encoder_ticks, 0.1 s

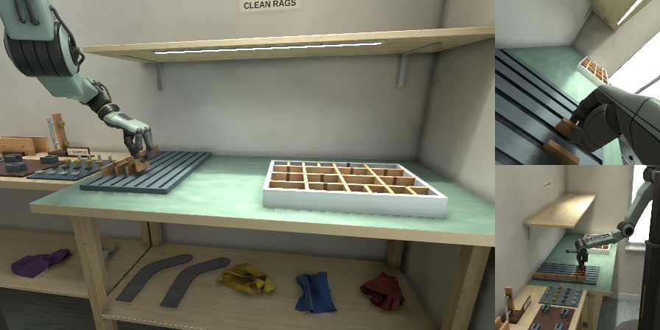R joints -89 22 61 -37 -103 117, 225 466 79, 8 -4 -100, 86 -51 9, 4, tips 20 43 148, 31 66 150, 8 66 149, -14 46 70. Torso joints 824. Base. Camera 255 -464 295, 35 89 -28, 93 -37 -2
1039,2300,2737,1626,873,3382,4,20,43,148,31,66,150,8,66,149,-14,46,70,824,0,0,2048

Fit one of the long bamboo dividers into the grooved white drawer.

1040,2292,2784,1619,842,3357,0,22,58,143,29,59,148,7,60,147,-14,46,71,824,0,0,2048
